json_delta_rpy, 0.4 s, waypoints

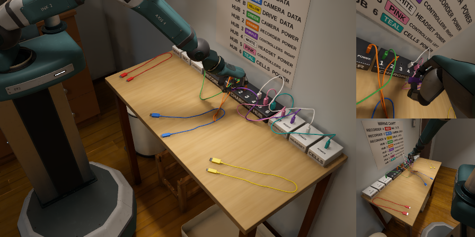R 389 621 100, 5 7 -100, 47 88 8, 5, tips 17 32 106, 18 60 108, 6 45 63. Base. Camera 1118 -58 897, -63 38 -68, 55 83 -5

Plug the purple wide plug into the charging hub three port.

{"arm": {"position": {"x": 15.6, "y": 48.9, "z": 11.2}, "rotation": {"roll": -11.7, "pitch": -13.3, "yaw": 23.9}, "grip": 0.00, "thumb": {"thumb_x": 0.0, "thumb_y": 5.5, "thumb_z": -2.0}, "index": {"index_x": 0.9, "index_y": -5.5, "index_z": -2.7}, "middle": {"middle_x": -0.3, "middle_y": -0.2, "middle_z": -0.1}}, "base": {"forward": -0.1, "left": 0.0, "turn_left": 0.0}}
